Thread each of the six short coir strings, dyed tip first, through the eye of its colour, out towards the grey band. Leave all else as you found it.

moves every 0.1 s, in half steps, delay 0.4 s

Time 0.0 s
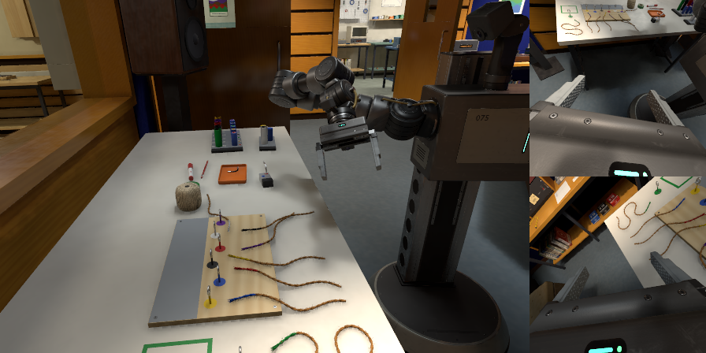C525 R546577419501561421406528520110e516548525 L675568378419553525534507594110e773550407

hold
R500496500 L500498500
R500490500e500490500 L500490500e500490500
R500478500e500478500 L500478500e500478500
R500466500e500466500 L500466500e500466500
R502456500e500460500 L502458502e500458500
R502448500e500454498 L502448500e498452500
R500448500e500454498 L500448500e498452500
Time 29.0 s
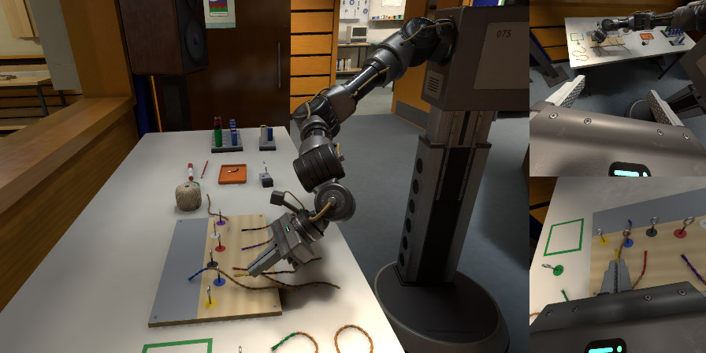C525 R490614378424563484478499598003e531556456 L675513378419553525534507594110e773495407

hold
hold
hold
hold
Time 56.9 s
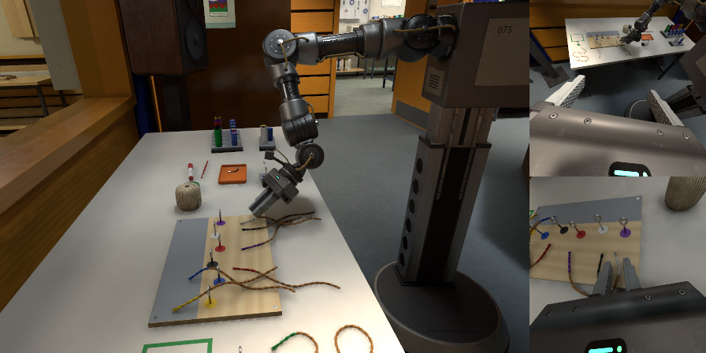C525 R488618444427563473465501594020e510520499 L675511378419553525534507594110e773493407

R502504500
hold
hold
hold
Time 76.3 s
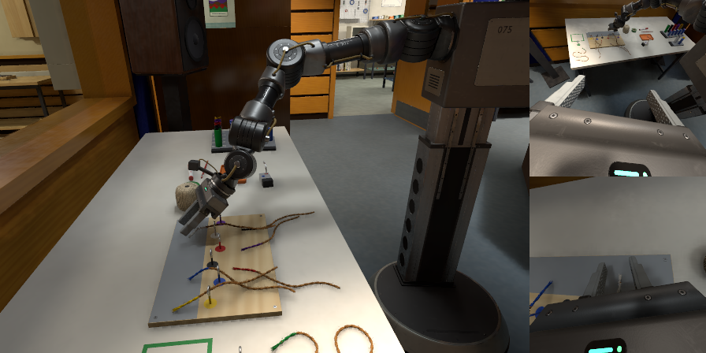C525 R444615424430568478470501595040e512524483 L675511378419553525534507594110e773493407

R512438501
R530426500
R564448497500498500500
R595484495500494502500
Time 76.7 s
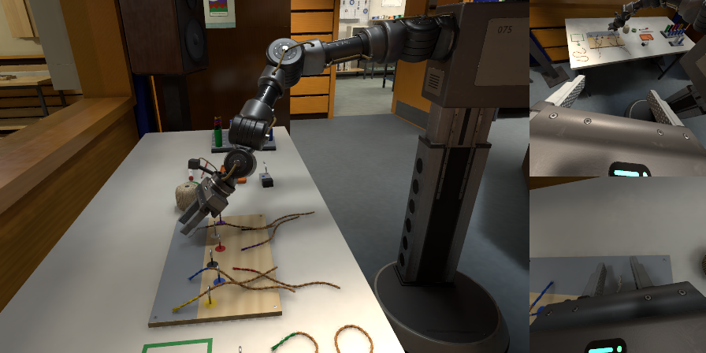C525 R444612424430568478470501595050e511523485 L675511378419553525534507594110e773493407

R611508491500494502500
R615518487500494504500
R616524483498492504500
R614528481498490504500
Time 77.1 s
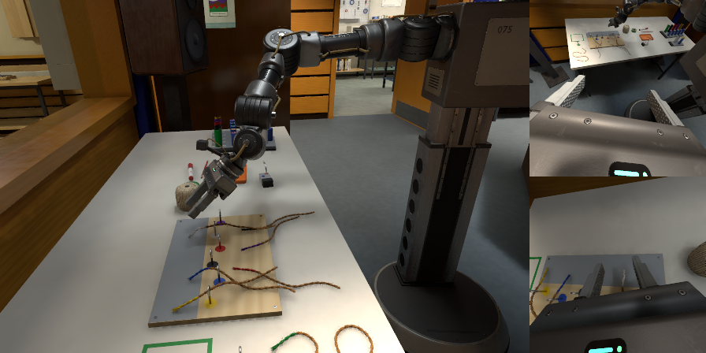C525 R456602424430568476468501595050e510517492 L675511378419553525534507594110e773493407

R608530478500490504500e506518454
R600530478500490506500e510522445
R578524480498492504500e510516451
R553518488498494502500e506512468
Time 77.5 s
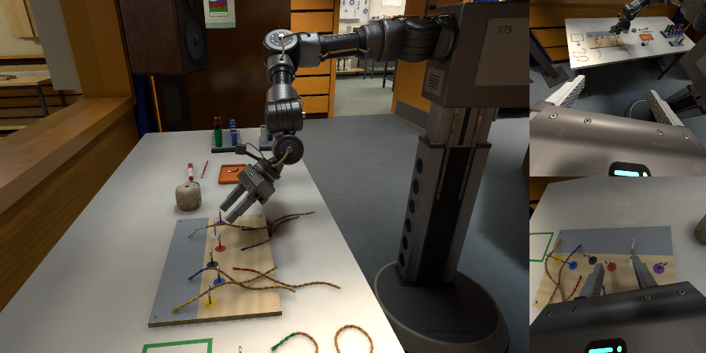C525 R481607420430565471463501593050e510519490 L675511378419553525534507594110e773493407

R527508494e503508484
hold
hold
hold
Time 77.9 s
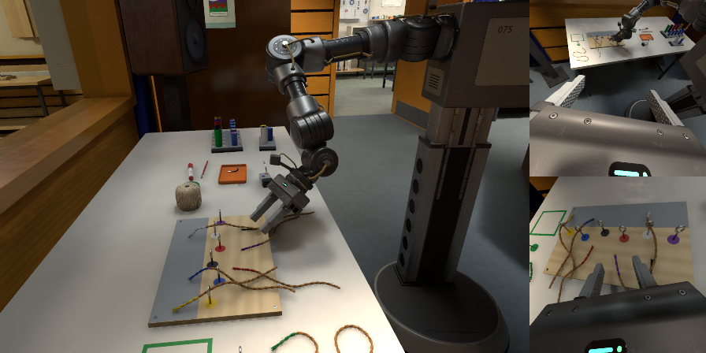C525 R494611417430563467458501591050e512522481 L675511378419553525534507594110e773493407

hold
R492510497502498500470
R486520495
R481532490500494500500
R479536488500494500500
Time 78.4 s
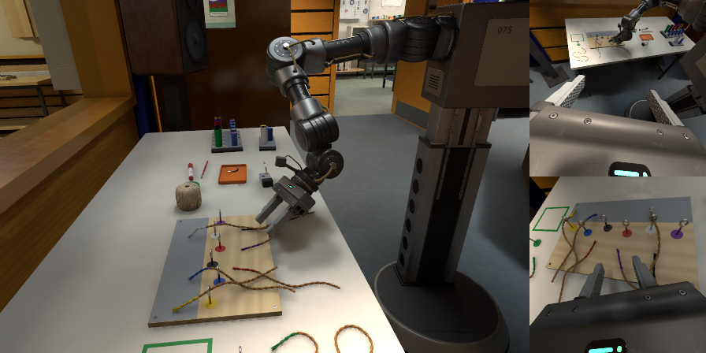C525 R495611417430563467458501591050e512523481 L675511378419553525534507594110e773493407

R479532490500494500500
R487526493
R494516496
R498512498
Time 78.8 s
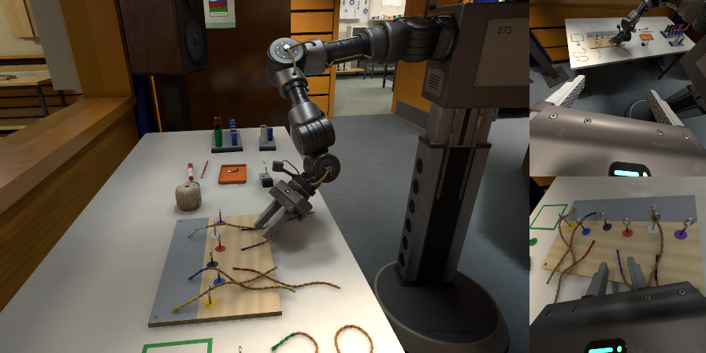C525 R492617415431563465455500589020e512524480 L675511378419553525534507594110e773493407

hold
R500504502
hold
hold
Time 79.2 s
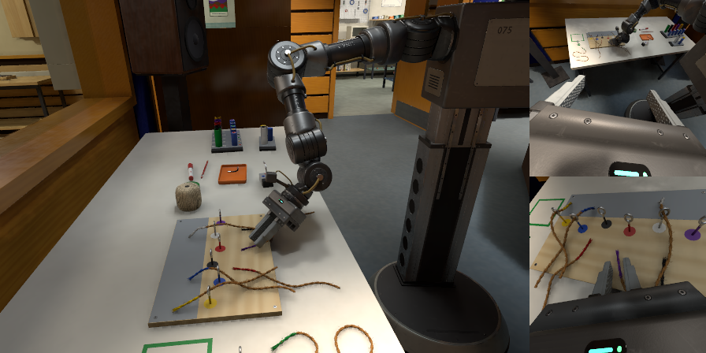C525 R490621414431563464454500589020e513526479 L675511378419553525534507594110e773493407

R500500500
R500500500500500500480
hold
hold
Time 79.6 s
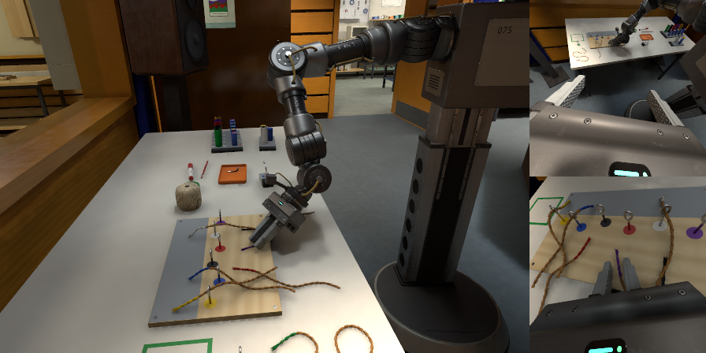C525 R490622414431563464454500589020e513526479 L675511378419553525534507594110e773493407

hold
hold
hold
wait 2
R500486504
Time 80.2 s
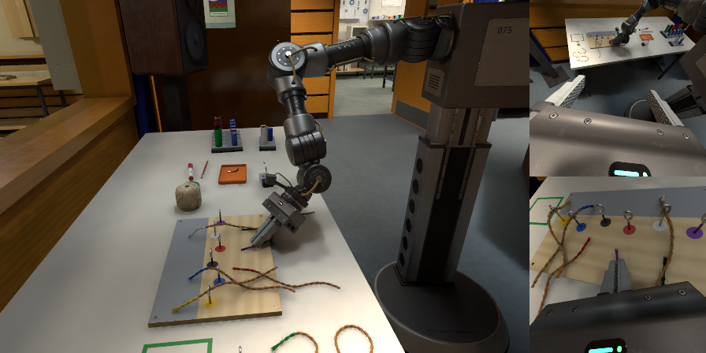C525 R490622414431563464454500589003e513526479 L675511378419553525534507594110e773493407

R499470510500502500500
R500454526500506500500
R499450542500508500500
R495464564500512502500
